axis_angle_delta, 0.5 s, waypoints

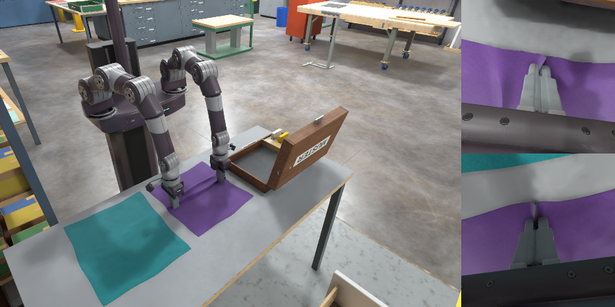R 460 -120 13, 1 0 -100, -100 3 -1, 4. L 462 134 13, 0 0 -100, 100 -3 0, 3. Base. Camera 1266 -573 893, -60 57 -57, 68 73 1

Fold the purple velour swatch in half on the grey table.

right position: 0.0 0.0 0.0; rotation: 0.53 -0.80 -0.28 0.1; gripper: 0.5
left position: 0.0 0.0 0.1; rotation: -0.52 0.85 -0.03 0.4; gripper: 0.4
base: 0.0 0.0 0.0
